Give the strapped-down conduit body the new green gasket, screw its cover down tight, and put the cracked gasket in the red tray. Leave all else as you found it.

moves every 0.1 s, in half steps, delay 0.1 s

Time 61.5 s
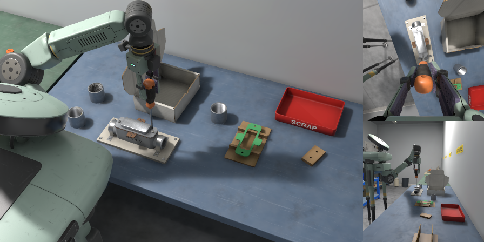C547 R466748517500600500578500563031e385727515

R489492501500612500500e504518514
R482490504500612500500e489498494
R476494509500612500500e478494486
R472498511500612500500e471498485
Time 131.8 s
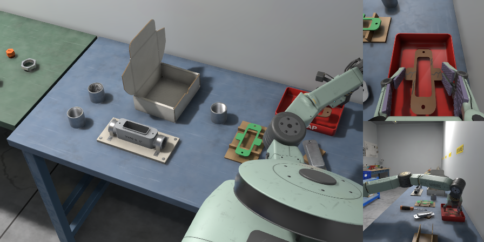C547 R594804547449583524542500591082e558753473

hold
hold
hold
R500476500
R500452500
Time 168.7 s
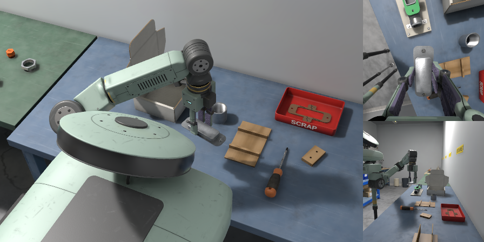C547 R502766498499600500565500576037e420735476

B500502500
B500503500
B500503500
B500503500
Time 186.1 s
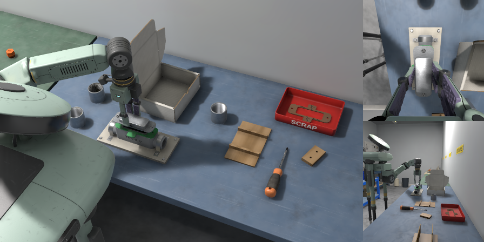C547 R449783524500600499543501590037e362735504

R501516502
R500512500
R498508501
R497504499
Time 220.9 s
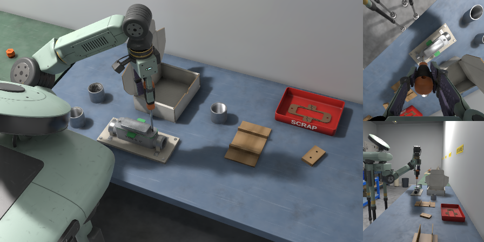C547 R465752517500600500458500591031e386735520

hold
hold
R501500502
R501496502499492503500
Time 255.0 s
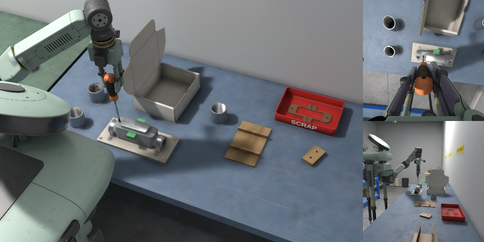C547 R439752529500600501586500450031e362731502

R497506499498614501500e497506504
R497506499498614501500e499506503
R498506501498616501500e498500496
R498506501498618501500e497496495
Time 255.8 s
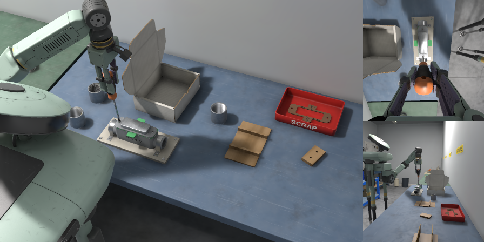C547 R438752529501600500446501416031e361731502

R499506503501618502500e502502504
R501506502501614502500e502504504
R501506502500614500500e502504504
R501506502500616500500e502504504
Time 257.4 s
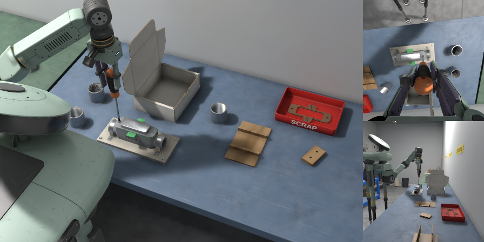C547 R438751530500600500410500544031e362731502

R500500500500386500500e498496496
R500500500500386500500e499498498
R499500498500386500500e499498498
R499500498500386500500e499500498
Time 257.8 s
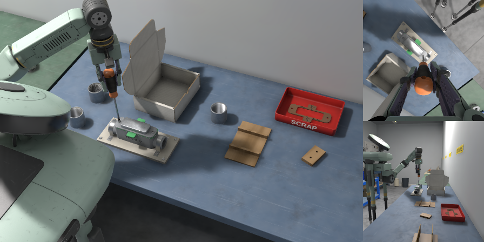C547 R438751530500600500408500461031e362729500

R501500497498386501500e499498498
R501500497498388501500e501502502
R501500497500388500500e500506504
R502500499500386500500e502504504
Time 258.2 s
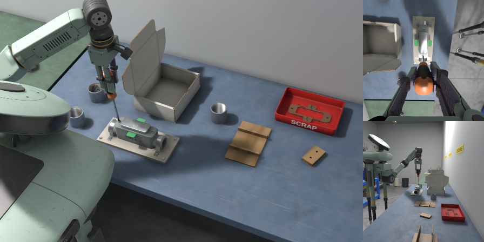C547 R438751529500600500470500405031e362728500

R502498499500388500500e501500502
R502498499500386500500e500498500
R500500500500386500500e502498499
R501500502498384501500e502498499
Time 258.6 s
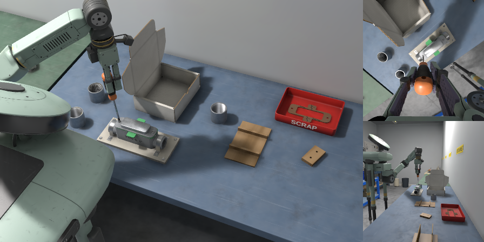C547 R439751529500600500553500415031e362729500

R503500501500386500500e503498501
R503500501501386502500e502496499
R500500500500388500500e502496499
R501500502500386500500e500500500
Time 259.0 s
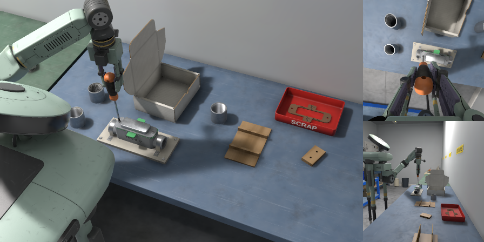C547 R439751529500600500599500485031e362728500

R501500502498386501500e503504505
R501500502498384501500e503506505
R498500501500392500500e500502500
R498504501500434500500
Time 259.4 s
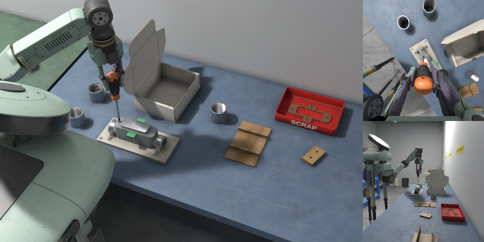C547 R439751530500600500575500566031e362729500

R500508500500486500500
R502506499500544500500
R502506499500590500500e503528525
R500506500498610501500e501514511
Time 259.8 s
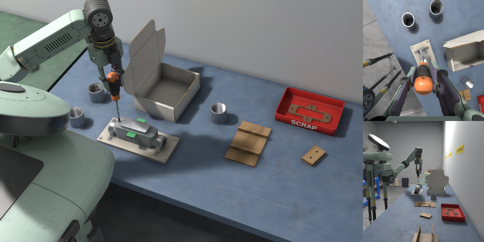C547 R439752529500600501579500561031e362730501

R499506498500614500500e497504499
R499506498500618500500e496502497
R499506498498616501500e497502499
R497506499498618501500e496504502
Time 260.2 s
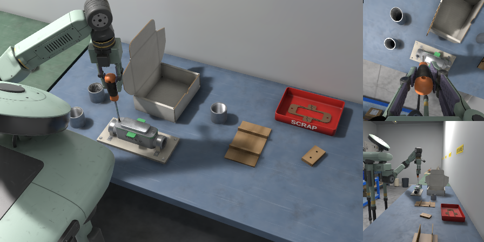C547 R439752529500600501595500470031e362732502

R497506499498616501500e496506502
R497506499498618501500e497508504
R497506499498618501500e496500497
R498506501498616501500e497496495
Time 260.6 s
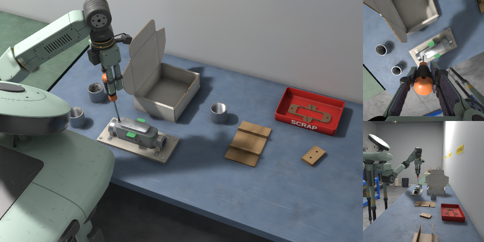C547 R438752529500600501539500408031e362732502

R498506501498616501500e498498496
R498506501498618501500e500502500
R498506501500616500500e498502501
R498506501500614500500e500500500
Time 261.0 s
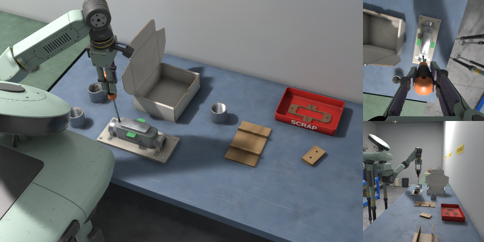C547 R438752529501600500465501406031e362732502

R499506503501616502500e501500502
R499506503501618502500e502502504
R499506503501616502500e502504504
R501506502500614500500e502504504
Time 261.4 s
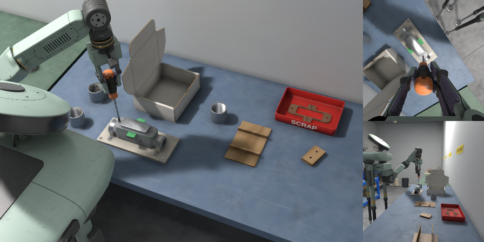C547 R438752529501600500406501467031e361732502

R501506502501614502500e502502504
R501506502501616502500e501500502
R501506502500610500500e504516513
R501506502500570500500
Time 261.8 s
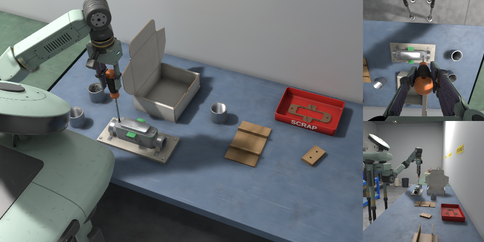C547 R438752530500600500413500549031e362732503

hold
R500506500500506500500
hold
hold
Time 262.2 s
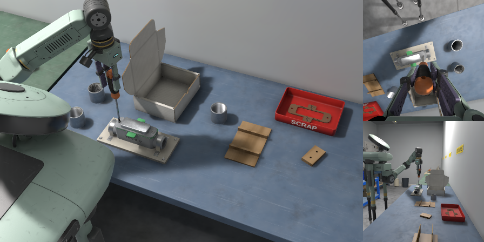C547 R438752530500600500424500565031e363735505

R501500502
R500496500498494501500e500486491
R500494500500454500500e494464469
R497496499501410502500e492466470
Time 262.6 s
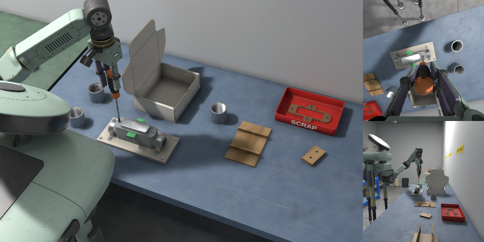C547 R438752530500600500420500560031e363734504

R499498498501392502500e496484487
R500500500500386500500e497496495
R499500498500386500500e498500496
R499500498500388500500e499500498
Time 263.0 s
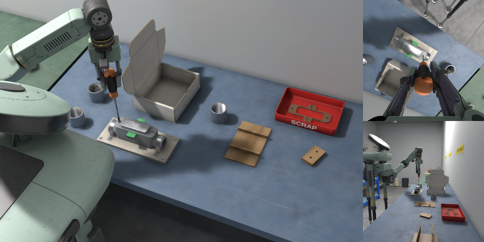C547 R438752530500600500402500482031e362729500

R499500498500384500500e499500498
R499500498500388500500e499498498
R501500497500388500500e499498498
R501500497500388500500e501500502
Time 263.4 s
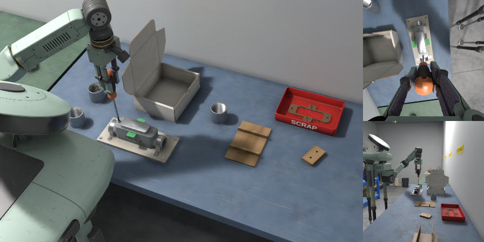C547 R438751529500600500450500413031e361729499

R502500499500386500500e503504505
R502498499498386501500e503504505
R502498499498388501500e502502504
R502500499500388500500e500498500
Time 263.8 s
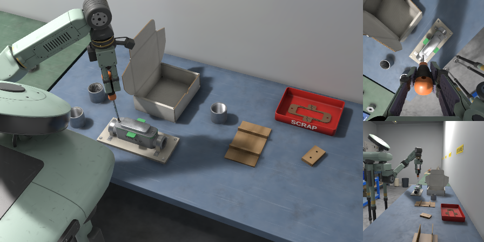C547 R438751529500600500534500406031e362729500

R503500501500386500500e499498498
R501500502500386500500e502498499
R501500502501388502500e502498499
R501500502501386502500e502498499
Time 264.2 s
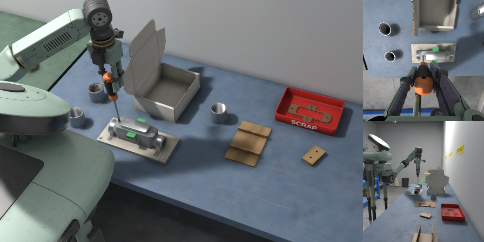C547 R439751529500600500594500465031e362729500

R500500500500388500500e500498500
R501500502500386500500e500498500
R501500502500386500500e502498499
R501500502500394500500e501502502
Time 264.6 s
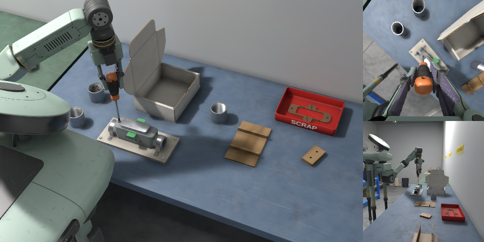C547 R439752529500600500587500549031e362728500

R498504501500436500500e499506503
R500508500498484501500
R500506500500544500500
R499506498500592500500e501526521
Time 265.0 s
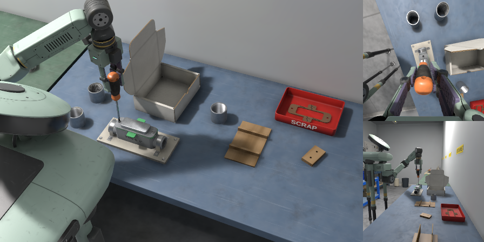C547 R439752530500600500567500574031e362729500

R499506498500610500500e499510507
R499506498500614500500e497502499
R499506498498616501500e499500498
R500506500498618501500e497502499
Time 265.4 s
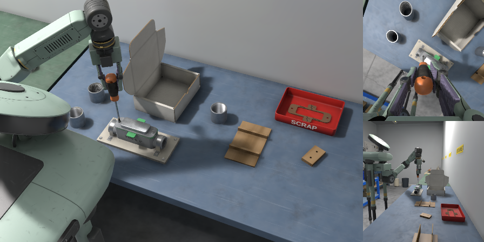C547 R439752529500600501600500492031e362732503

R497506499498618501500e498504501
R497506499498616501500e499506503
R497506499498618501500e496498495
R497506499498616501500e497496495
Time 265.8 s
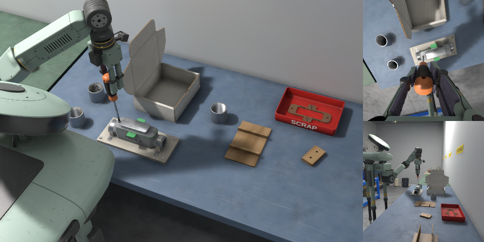C547 R439752529500600501567500426031e362732503

R497506499498618501500e499500498
R498506501499616503500e499504503
R498506501499618503500e501500502
R498506501498614501500e500500500
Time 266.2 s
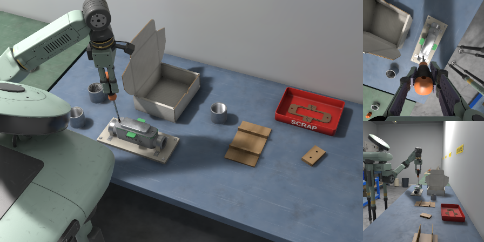C547 R438752529501600500485501401031e362732502

R498506501500614500500e499500498
R499506503501618502500e500500500
R499506503501616502500e502502504
R499506503501618502500e502504504
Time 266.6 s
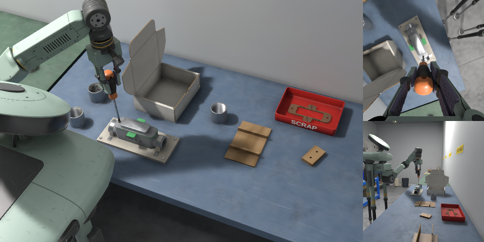C547 R438752529501600500416501446031e361732502

R501506502501616502500e502504504
R501506502501618502500e502502504
R501506502501616502500e501500502
R501506502500608500500e504516513
